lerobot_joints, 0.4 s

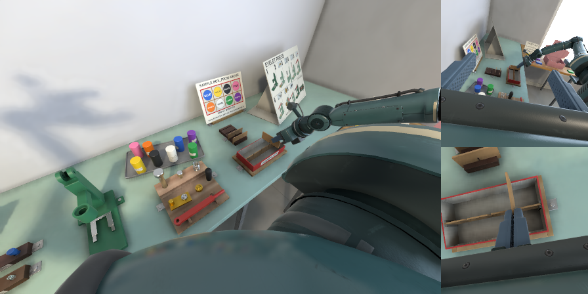R joints 50 112 -84 116 82 -21 -169, 344 -520 86, 57 1 -82, 1 -100 0, 2. L joints 69 36 -23 81 -51 82 -38, 500 149 480, -2 -100 -7, -100 2 7, 110. Torso joints 444. Base. Head -36 45. Camera 95 -48 517, 57 -42 -70, -59 -81 0
{"right_j1.pos": 50.1, "right_j2.pos": 111.9, "right_j3.pos": -83.8, "right_j4.pos": 116.1, "right_j5.pos": 82.0, "right_j6.pos": -21.2, "right_j7.pos": -169.3, "right_grip.pos": 1, "left_j1.pos": 68.8, "left_j2.pos": 36.4, "left_j3.pos": -22.6, "left_j4.pos": 80.6, "left_j5.pos": -51.2, "left_j6.pos": 81.8, "left_j7.pos": -38.4, "left_grip.pos": 100, "t1.pos": 443.6, "forward.pos": 0.0, "left.pos": 0.0, "turn_left.pos": 0.0, "pan.pos": -36.3, "tilt.pos": 44.8}

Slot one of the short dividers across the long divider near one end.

{"right_j1.pos": 49.8, "right_j2.pos": 110.9, "right_j3.pos": -84.3, "right_j4.pos": 115.9, "right_j5.pos": 78.9, "right_j6.pos": -20.9, "right_j7.pos": -166.5, "right_grip.pos": 0, "left_j1.pos": 68.8, "left_j2.pos": 36.4, "left_j3.pos": -22.6, "left_j4.pos": 80.6, "left_j5.pos": -51.2, "left_j6.pos": 81.8, "left_j7.pos": -38.5, "left_grip.pos": 100, "t1.pos": 443.7, "forward.pos": -0.1, "left.pos": 0.0, "turn_left.pos": 0.0, "pan.pos": -36.2, "tilt.pos": 44.7}
